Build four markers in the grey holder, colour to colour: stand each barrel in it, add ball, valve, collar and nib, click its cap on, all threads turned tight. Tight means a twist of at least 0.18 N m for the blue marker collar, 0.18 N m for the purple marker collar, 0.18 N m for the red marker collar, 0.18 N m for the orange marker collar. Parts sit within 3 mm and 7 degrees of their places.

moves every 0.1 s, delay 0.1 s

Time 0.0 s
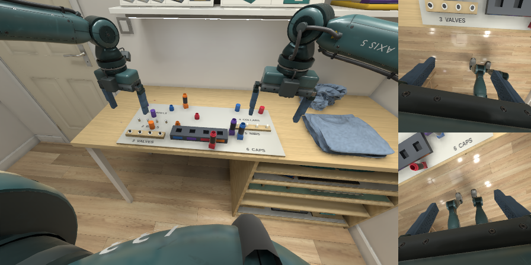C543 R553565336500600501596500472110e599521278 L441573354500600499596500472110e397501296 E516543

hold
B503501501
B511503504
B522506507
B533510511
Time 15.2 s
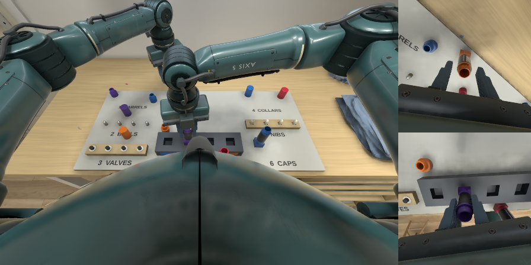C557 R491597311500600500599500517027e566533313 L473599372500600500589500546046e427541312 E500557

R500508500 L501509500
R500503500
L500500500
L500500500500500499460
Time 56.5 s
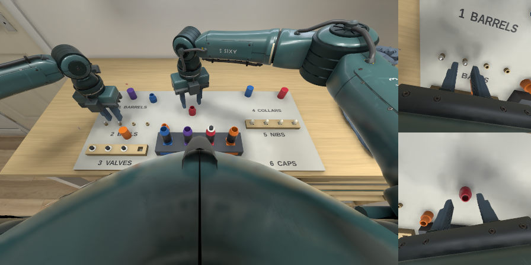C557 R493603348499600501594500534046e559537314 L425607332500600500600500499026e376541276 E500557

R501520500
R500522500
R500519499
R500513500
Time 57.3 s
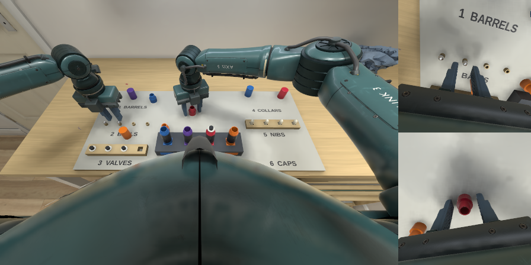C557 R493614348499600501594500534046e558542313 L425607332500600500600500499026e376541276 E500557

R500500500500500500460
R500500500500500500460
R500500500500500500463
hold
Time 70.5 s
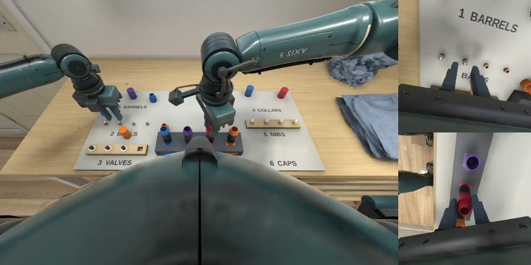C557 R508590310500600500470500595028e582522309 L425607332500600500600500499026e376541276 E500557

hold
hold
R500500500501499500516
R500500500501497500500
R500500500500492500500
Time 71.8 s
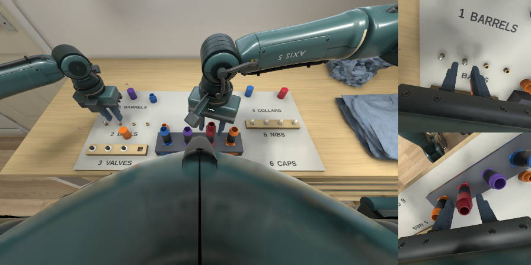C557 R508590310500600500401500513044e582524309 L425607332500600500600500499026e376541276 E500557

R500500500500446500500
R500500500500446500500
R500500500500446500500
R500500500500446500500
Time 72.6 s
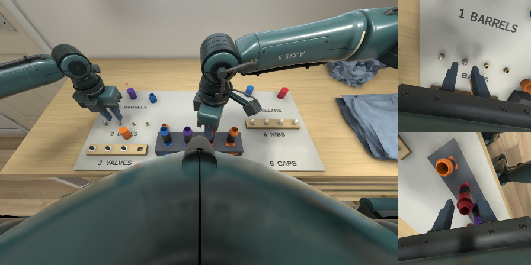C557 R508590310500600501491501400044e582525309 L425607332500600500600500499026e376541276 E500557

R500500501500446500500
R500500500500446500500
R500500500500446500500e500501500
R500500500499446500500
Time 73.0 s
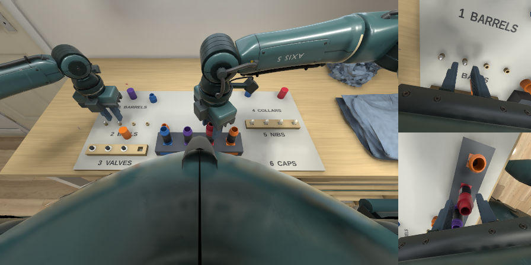C557 R508590310500600501565501424044e583526309 L425607332500600500600500499026e376541276 E500557

R500501500499446500500
R500501500500446500500
R500500500500446500500e499498500
R500499500500445500500
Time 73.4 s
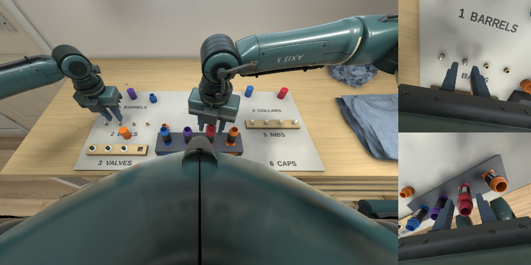C557 R508591310500600501600500494044e583527309 L425607332500600500600500499026e376541276 E500557

R500500500500445500500
R500500500500446500500
R500500500500446500500
R500500500500446500500
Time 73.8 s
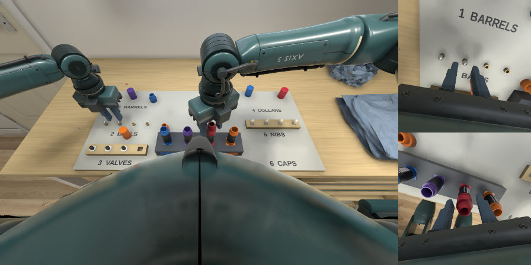C557 R508590310500600501574500568044e583528309 L425607332500600500600500499026e376541276 E500557

R500500500500449500460
R500500500500466500460e500498500
R500500500500484500460
R500500500500495500466
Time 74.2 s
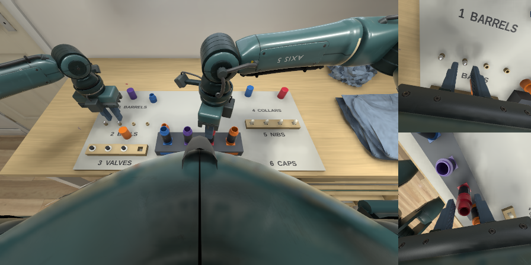C557 R508590310500600501522500598030e583528309 L425607332500600500600500499026e376541276 E500557

hold
hold
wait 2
R500500500500523500500
R500500500500546500500
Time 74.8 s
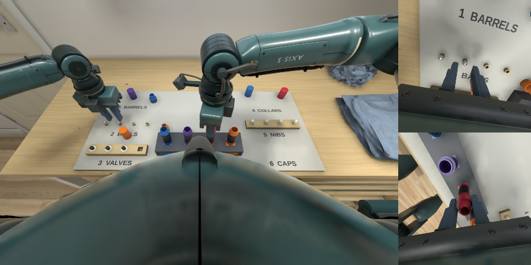C557 R508590310500600500523500597028e583528309 L425607332500600500600500499026e376541276 E500557

R500500500500555500500
R500500500500556500500
R500500500500556500500e499497500
R500500500500556500500
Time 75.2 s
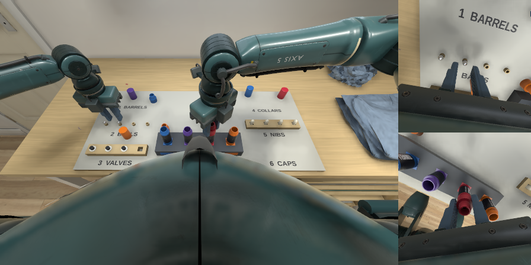C557 R508590310500600500586500550028e583528309 L425607332500600500600500499026e376541276 E500557

R500500500500556500500
R500500500500556500500
R500500501501556500500e499498500
R500500501501556500500
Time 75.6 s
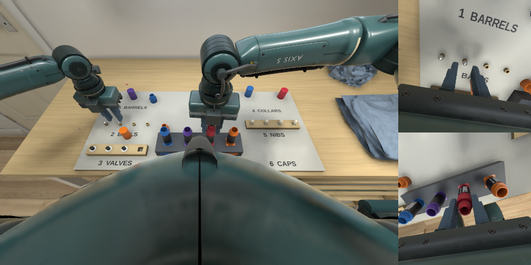C557 R508591310500600500596500471028e583527309 L425607332500600500600500499026e376541276 E500557

R500500501501556500500e501495499
R500500501501556500500 Le500501500
R500500501501556500500
R500500501501556500500
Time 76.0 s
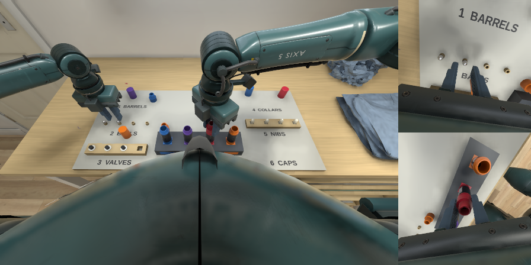C557 R508590310500600500543500410028e582525309 L425606332500600500600500499026e376541276 E500557

R500501501501556500500
R500500501501556500500
R500500501501556500500
R500500501501556500500
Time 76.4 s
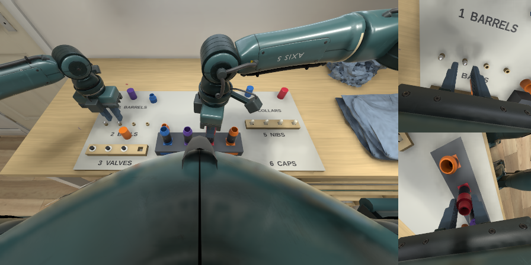C557 R508591310500600500463500407028e583526309 L425607332500600500600500499026e376541276 E500557

R500500501501556500500
R500500501501556500500e498497500
R500500500501556500500
R500500500500556500500
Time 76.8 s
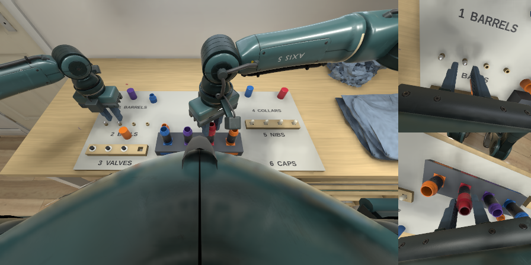C557 R508591310499600500406500465028e583525309 L425607332500600500600500499026e376541276 E500557

R500500500500556500500e499494499
R500500500500556500500
R500500500500556499500
R500500500500556500500
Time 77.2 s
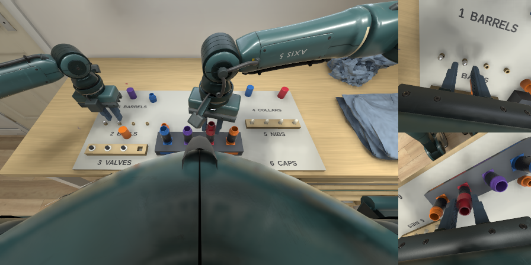C557 R508590310500600501411499545028e582522309 L425606332500600500600500499026e376541276 E500557

R500500500500556500500
R500500500500553500500
R500500500500533500500
R500500500500512500500
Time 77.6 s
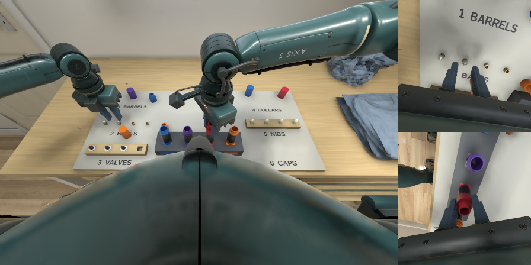C557 R508590310500600501467499595028e582522309 L425606332500600500600500499026e376541276 E500557

hold
hold
R500500500500499500516
R500500500500497500500
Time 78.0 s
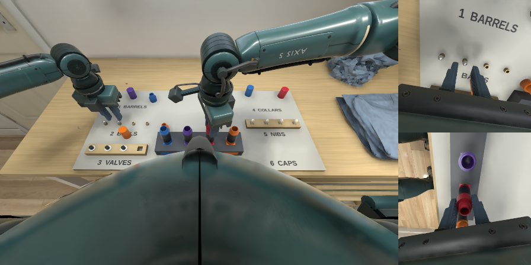C557 R508590310500600501471499596028e582522309 L425606332500600500600500499026e376541276 E500557

R500500500500492500500
R500500500500485500500
R500500500500470500500
R500500500500455500500
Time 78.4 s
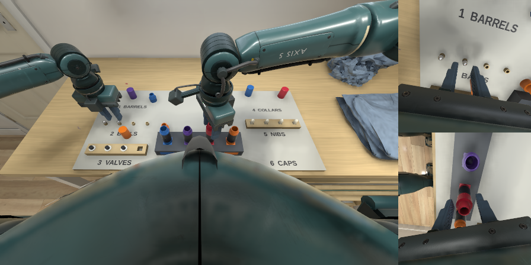C557 R508590310500600501455499589044e582523309 L425606332500600500600500499026e376541276 E500557

R500500500500447500500e500499500
R500500500500446500500
R500500500500446500500
R500500500500446500500
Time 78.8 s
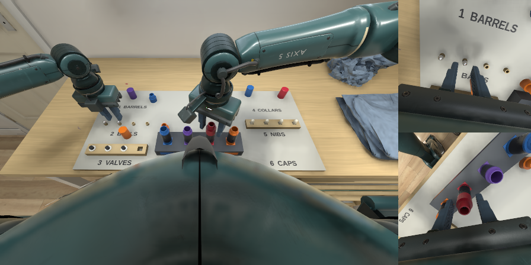C557 R508590310500600501406500533044e582523309 L425606332500600500600500499026e376541276 E500557

R500500501500445500500
R500500500500445500500
R500500500500446500500e500500500
R500500500500446500500
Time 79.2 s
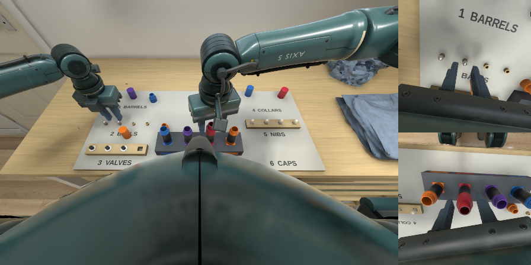C557 R508590310500600501411500454044e582525309 L425606332500600500600500499026e376541276 E500557

R500500500500446500500
R500500500500446500500
R500500500500446500500
R500500500500445500500
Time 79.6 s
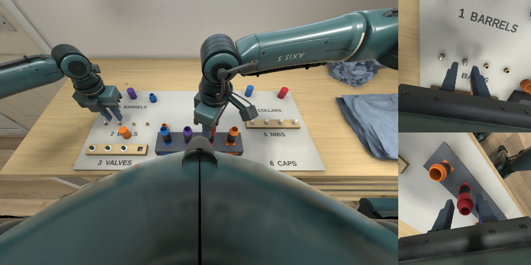C557 R508590310500600501471501404044e582526309 L425607332500600500600500499026e376541276 E500557

R500500500500445500500e499499500
R500500500500446500500
R500500500500446500500
R500500500500446500500
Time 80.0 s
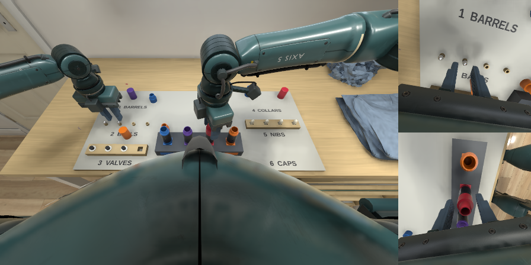C557 R508591310500600501549501413044e583526309 L425607332500600500600500499026e376541276 E500557

R500500500500446500500
R500500500500445500500
R500500500500445500500
R500500500500446500500e498498500
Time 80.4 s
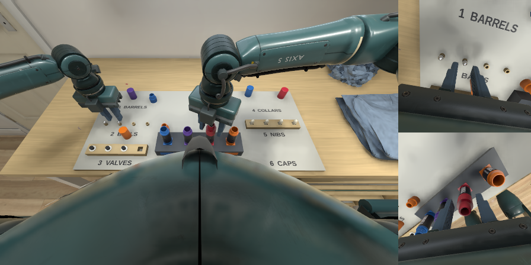C557 R508591310499600501597501475044e583528309 L425607332500600500600500499026e376541276 E500557

R500500500500446500500
R500500500500446499500
R500500500500446499500
R500500500500446500500
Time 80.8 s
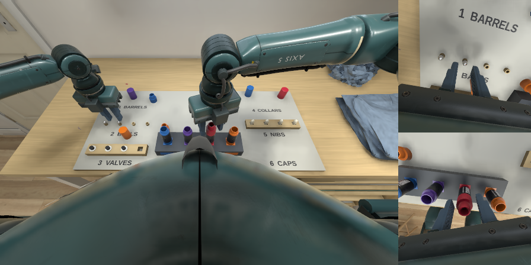C557 R508591310500600501585500552044e583527309 L425607332500600500600500499026e376541276 E500557

R500500500500445500500
R500500500500449500460
R499500500500466500460
R500500500500484500461
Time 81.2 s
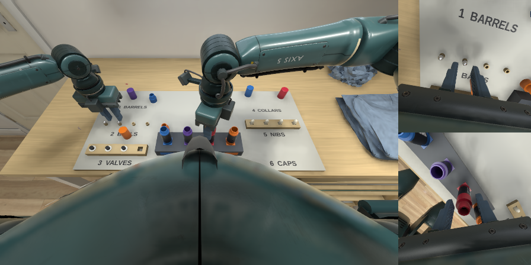C557 R508591310500600501527499596035e583528309 L425607332500600500600500499026e376541276 E500557

hold
hold
hold
hold
hold
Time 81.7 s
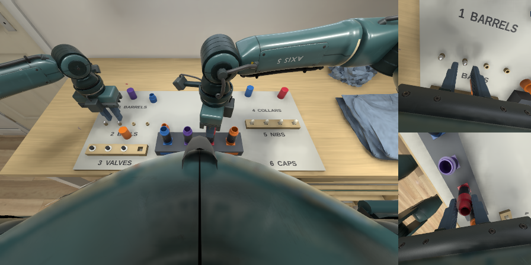C557 R508591310500600501519499598028e583528309 L425607332500600500600500499026e376541276 E500557

R500500500500520500500e499496500 L500507500
R500500500500540500500 L501514500
R500500500500548500500 L501515500
R500500500500548500500 L500512501500500500474
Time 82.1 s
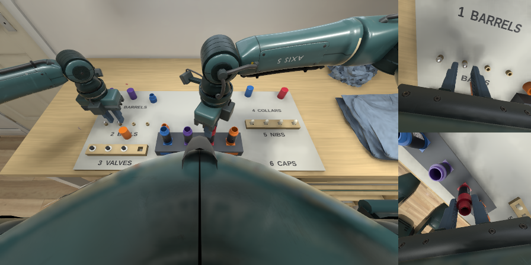C557 R508591310500600501561499579028e583528309 L426611332500600500600500499026e376543277 E500557

R500500500500549500500 L500507500
R500500500500549500500e499498500
R500500500500549500500
R500500500500549500500
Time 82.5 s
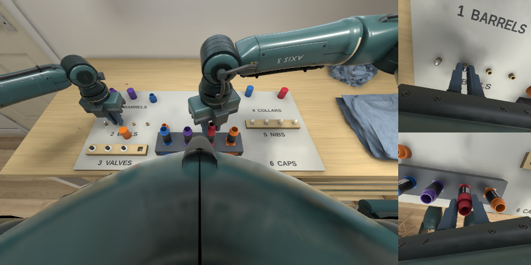C557 R508591310500600501598500519028e583527309 L426613332500600500600500499010e377543277 E500557

R500500500500549501500
R500500500500549501500e502497499
R499500500500549500500
R499500501500549500500
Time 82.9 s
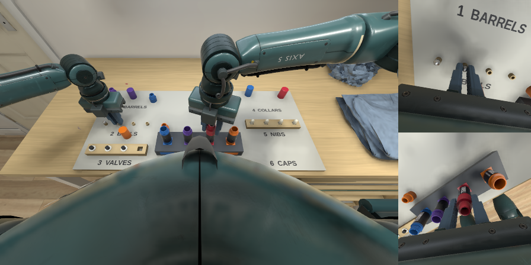C557 R508590310500600500586500449028e582526309 L426612332500600500600500499010e376543277 E500557

R500500501500549501500
R500500501501549501500
R499500500501546500500
R499500500501541500500
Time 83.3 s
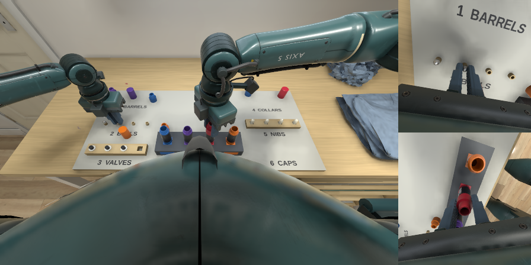C557 R508590310500600500533500406029e582526309 L426612332500600500600500499010e376543277 E500557

R500500501500528500500
R500500501500515500500
hold
hold
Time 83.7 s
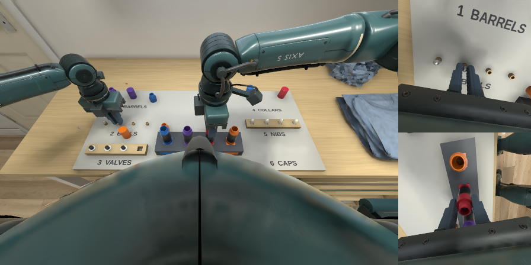C557 R508590310500600500506500400028e582526309 L426612332500600500600500499010e376543277 E500557

hold
R500501500500520500500e500496500
R500501500500539500500
R500500501501544500500
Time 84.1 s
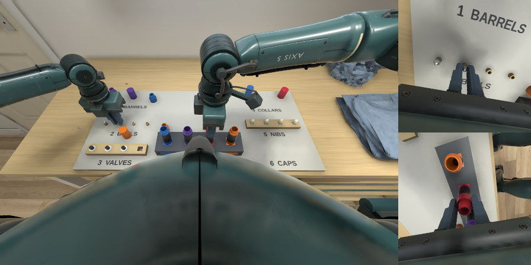C557 R508591310500600500480500402029e582526309 L426613332500600500600500499010e377543277 E500557

R500500501501540500500
R500500501500528500500
R500500501500514500500
R501500500500506500500
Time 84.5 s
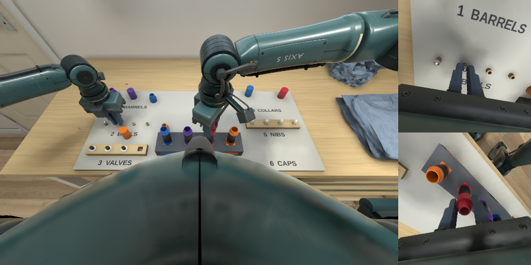C557 R508591310500600500442500418028e582526309 L426613332500600500600500499010e377543277 E500557

hold
hold
R500500500500512500500
R500500500500522500500
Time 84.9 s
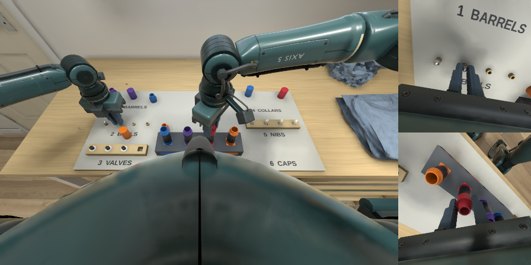C557 R508591310500600500437500423029e583526309 L426613332500600500600500499010e377543277 E500557

R500500500500517500500
hold
hold
R500500500500500500517
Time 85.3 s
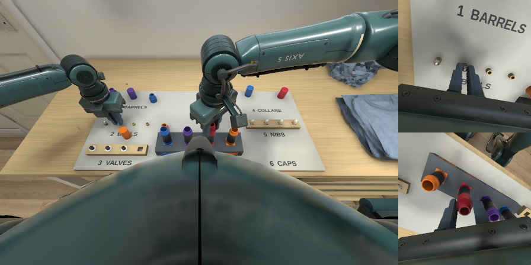C557 R508591310500600500426500433028e583526309 L426613332500600500600500499010e377543277 E500557

hold
hold
hold
hold
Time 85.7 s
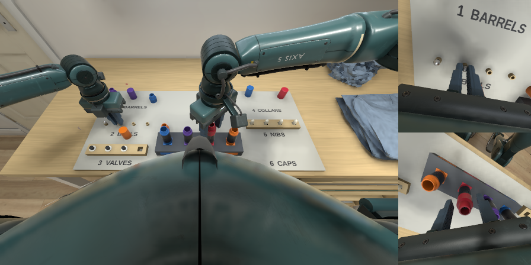C557 R508591310500600500426500433046e583526309 L426613332500600500600500499010e377543277 E500557

hold
R500499500
R500498500500496500500
R500498500500488500500
R500498500500471500500
R500498500500454500500e499498500
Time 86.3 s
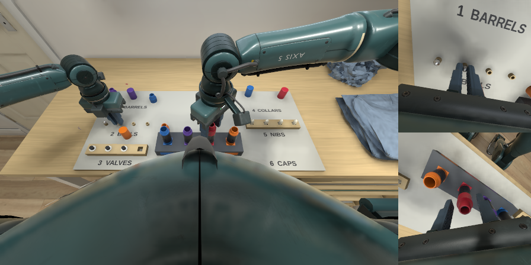C557 R508590310500600500442500419046e583526309 L426613332500600500600500499010e377543277 E500557

R500498500500446500500
R500498500501444500500
R500498500500444500500
R500498500500444500500 L500499500
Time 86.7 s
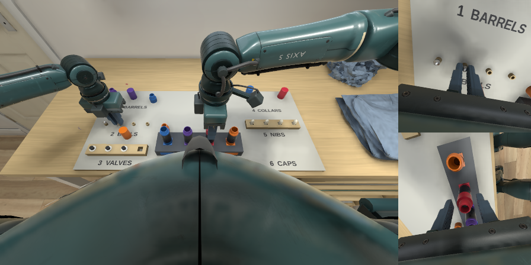C557 R508589310500600501519501402046e583526309 L426613332500600500600500499010e377543277 E500557

R500499500500444500500 L501489500
R500497500500448500500e499498500 L505478499
R500487500500467500500 L517469496
R501476501500487500500 L530465493
